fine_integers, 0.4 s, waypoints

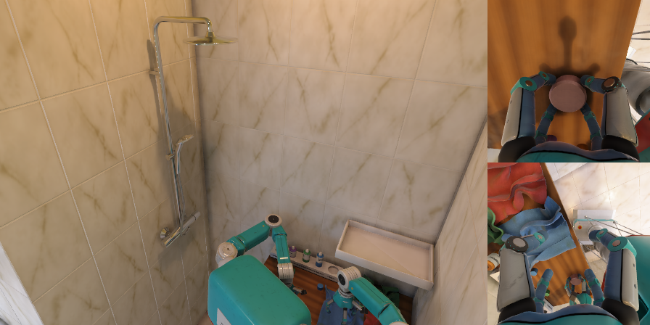R 303 -232 187, 0 0 -100, -71 70 0, 81, tips 0 -47 123, 47 0 123, 0 47 123, -47 0 123. L 265 30 22, 10 -4 -99, -37 -93 0, 53, tips 0 32 123, 34 0 123, 0 -34 123, -34 0 123. Base. Camera -506 -622 1357, 53 69 -49, 79 -61 0
30328,-23168,18708,12088,-28965,-16,8118,0,-4745,12328,4714,0,12300,0,4713,12301,-4749,0,12334,26497,3030,2196,30605,-5874,1670,5284,0,3248,12326,3393,0,12321,0,-3377,12298,-3370,0,12314,0,0,0

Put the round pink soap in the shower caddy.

30355,-23129,18691,12060,-28895,-74,8141,0,-4805,12339,4739,0,12339,0,4740,12339,-4787,0,12240,26492,3034,2192,30612,-5876,1666,3356,0,1596,11757,1082,0,11557,0,-1124,11515,-1084,0,11534,1,4,-7
